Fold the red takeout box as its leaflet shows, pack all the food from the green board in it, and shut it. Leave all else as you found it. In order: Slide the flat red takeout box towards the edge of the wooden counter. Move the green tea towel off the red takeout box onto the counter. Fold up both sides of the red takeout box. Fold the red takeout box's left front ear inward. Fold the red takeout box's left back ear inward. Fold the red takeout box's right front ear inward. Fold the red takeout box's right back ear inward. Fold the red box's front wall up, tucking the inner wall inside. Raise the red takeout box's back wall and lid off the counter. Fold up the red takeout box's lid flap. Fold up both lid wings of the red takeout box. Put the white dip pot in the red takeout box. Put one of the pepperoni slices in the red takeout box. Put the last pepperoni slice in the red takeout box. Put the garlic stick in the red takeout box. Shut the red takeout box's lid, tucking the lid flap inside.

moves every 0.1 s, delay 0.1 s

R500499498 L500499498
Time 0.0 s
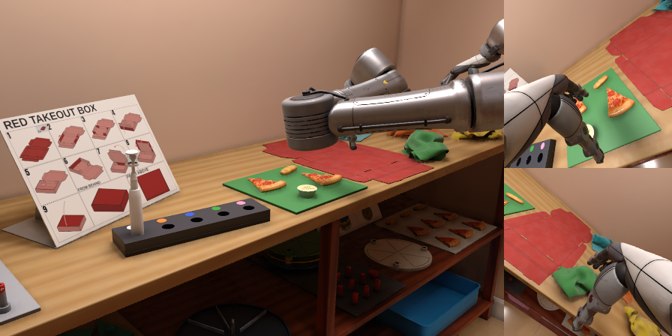C517 R670559648500600500428500569104t509490633i525612635m507613635r489613631e749460588 L557577576500600500572500431103t509510633i525388635m507387635r489387631e529544483

B500496499
B499486497
B498473494
B497460491
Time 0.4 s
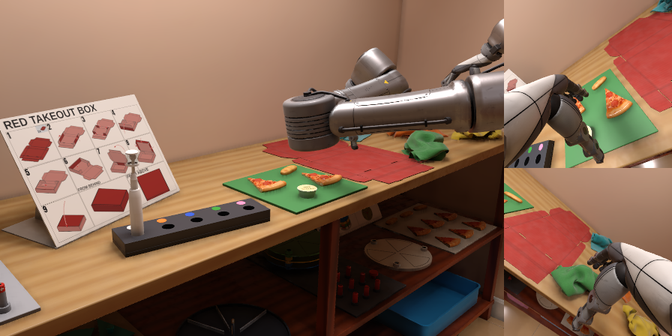C517 R674559651501600500428500570104t509490633i525612635m507613635r489613631e755460591 L561577580501600500572500430103t509510633i525388635m506387635r489387631e533544488

B497451488
B496445487
B496444486
B496446487
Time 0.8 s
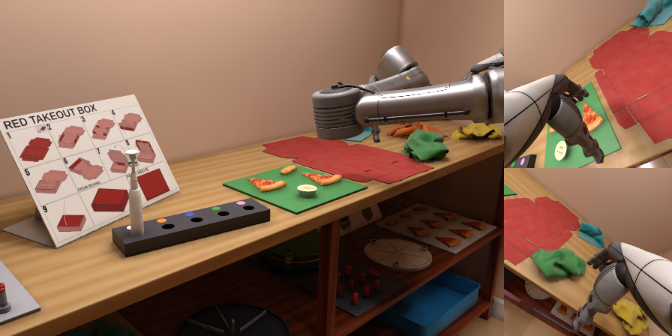C517 R699560668500600500431500572104t509490633i525612635m507613635r489613631e776460604 L583577601500600500569500428103t509510633i525388635m506387635r489387631e551544510

B497452488
B497460491
B498472493
B499485496
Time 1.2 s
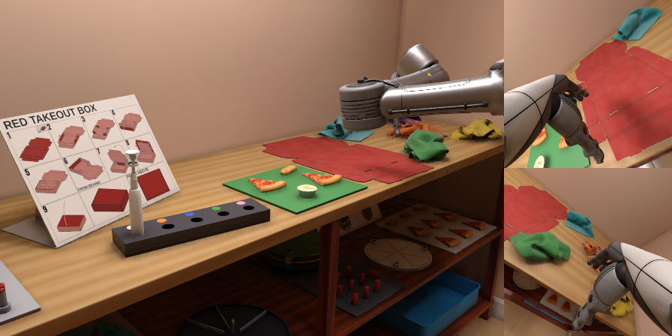C517 R718560679500600499433500574104t509490633i525612635m507613635r489613631e792460612 L600577615500600499567500426103t509510633i525388635m507387635r489387631e564544525

hold
hold
hold
hold
